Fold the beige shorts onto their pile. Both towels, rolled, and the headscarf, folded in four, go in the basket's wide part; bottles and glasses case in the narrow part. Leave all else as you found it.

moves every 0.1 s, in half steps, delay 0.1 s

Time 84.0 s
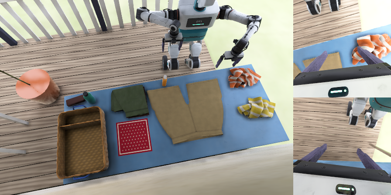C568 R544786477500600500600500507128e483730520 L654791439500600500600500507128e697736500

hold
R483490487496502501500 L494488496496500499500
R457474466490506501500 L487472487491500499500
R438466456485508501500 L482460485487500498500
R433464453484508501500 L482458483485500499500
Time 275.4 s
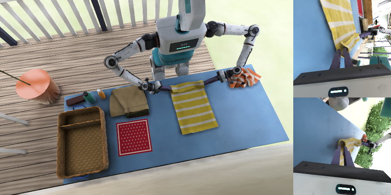C568 R539813398583553515550416520013e429730415 L615813411416553485446416502013e690739484

R462474494 L538472506
R478484497 L525484504
hold
R500500500
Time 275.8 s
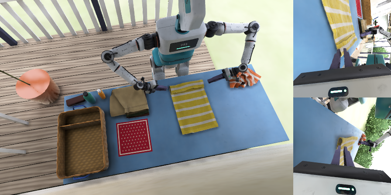C568 R533809397583553515550416520013e425732422 L622808412417553485446416502013e690738488

hold
R500500500493496498540 L498500501496504499540
R502500499464478493540e495518510 L500500500464522493540e497500499
R502500499432458487540e491528518 L500500500432542487540e499498503
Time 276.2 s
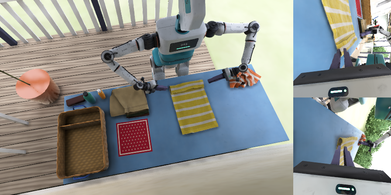C568 R533809397584553515548416526013e425733423 L622808412416553485446416508013e690738488

R498500501419448485540e493526517 L500500500419552485540e499498503
R498500501415446487540 L500500500417554486540
R500500500415448487538 L499500498415554487540
R502500499416448484500 L500500500415554487534
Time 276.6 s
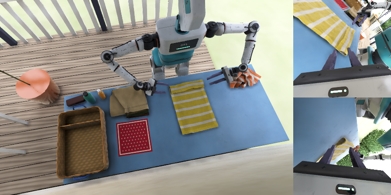C568 R533809397583553515518448583078e423737426 L622808412416553485454447572063e690738488

R499500498416446484500 L500500500416554484500
R499500498417446486500 L500500500416552484500
R500500500417448486500 L500500500415552487500
R501500502414448485500 L500500500415554487500
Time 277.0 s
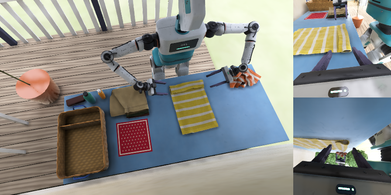C568 R533809396583553515477508597087e423738426 L622808412417553485488509599087e690739488

R500500500414446485500 L500500500416554484500
R500500500417446486500 L500500500416554484500
R500502500417446486500 L500500500417554486500
R500500500416448484500 L500500500417554486500e501494497
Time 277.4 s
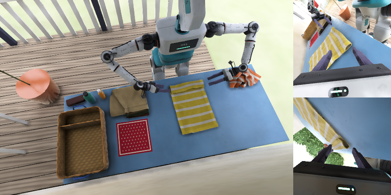C568 R533809397583553515448565556087e423739427 L622808412416553485529565571087e690739488

R500500500416448484500 L500500500414552485500
R500500500414446485500 L500500500414552485500
R500500500415446487500 L501502502416554484500
R500500500417448486500 L500500500416554484500
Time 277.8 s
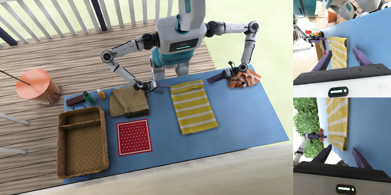C568 R533809397583553515449585484087e423739427 L622808412417553485553585503087e690739488

R500500500416446484500 L500500500417554486500
R500500500416446484500 L500500500417554486500
R500500500414446485500 L499500498415552487500
R500500500414448485500 L500500500414552485500
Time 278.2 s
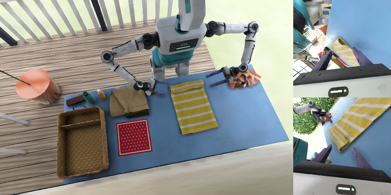C568 R533809397584553515478557421087e423739427 L622808412416553486548557433087e690740488

R500500500417448486500 L500500500416554484500
R500500500421450487500 L500500500423550486500
R500500500451468492500 L500500500451530492500
hold
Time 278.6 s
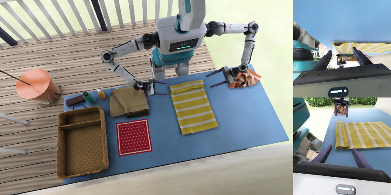C568 R533809397584553514516502401087e423740428 L622808412416553486519503402087e690740489

L500500500
hold
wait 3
R502500499
hold
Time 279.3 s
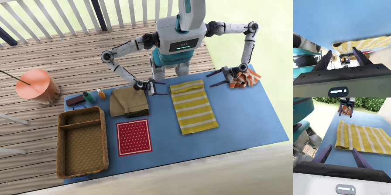C568 R533809397584553515517500401087e423740428 L622808412417553485518500402087e690740489

hold
hold
R520502504499500498500 L481504500
R539506508 L463506498499502503500
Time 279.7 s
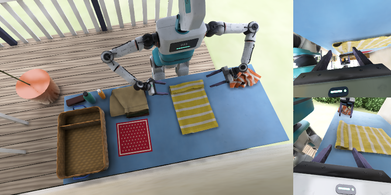C568 R535809397584552514517499401087e424740426 L620809412417553485518500402087e690740488

R546508510501500497500e517510464 L454508497
R545508508501500497500 L455508498499500504500e501502478
R545506508501500497500 L457506498e500502481
R546508510501500496500 L458508495499500503500
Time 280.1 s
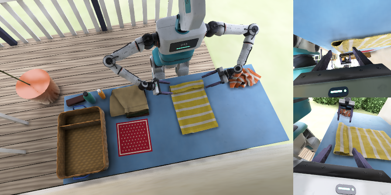C568 R545810399585551515517500402087e428743419 L610810411415551485517500401087e690741484

R546514510 L456516496
R545522508499500498500 L456520494499500503500
R544524506499500498500 L456522494
R541524507 L458522493501498502500
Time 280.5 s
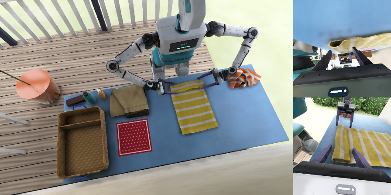C568 R555815401586549515518500402087e433748411 L601814410414549485517500401087e689745478

R532518506 L466520495
R520512504 L480514496
R509506501 L491508499
L497502499
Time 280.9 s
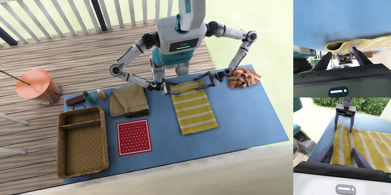C568 R560818402586549515517500402087e437750407 L595818409414549485518500402087e689748475

R500500500
hold
R501500502500500500471 L501500502500500500471
R499500511 L499500509
R498500518 L497500516
